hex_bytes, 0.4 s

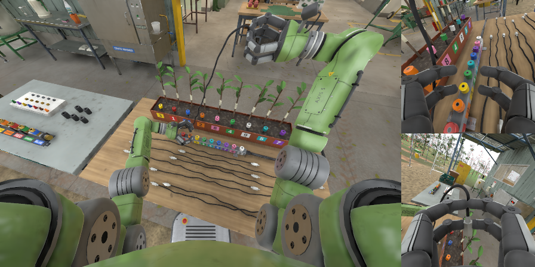R 127 155 442, -93 2 38, 33 -45 83, 0, tips 18 -7 130, 18 6 131, -18 11 128, -18 -12 127. L -43 610 421, 93 37 5, -4 23 -97, 34, tips 18 25 130, 18 -25 131, -18 -25 131, -18 25 131. Base. Head 0 55. Camera 1531, 0 82 57, 100 0 0

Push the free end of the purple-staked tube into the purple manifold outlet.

A078E785B7FF82981FFF98008008008008008008008008008008008008918278737E28F078FBB2800800800800800800800800800800800800800800800800800
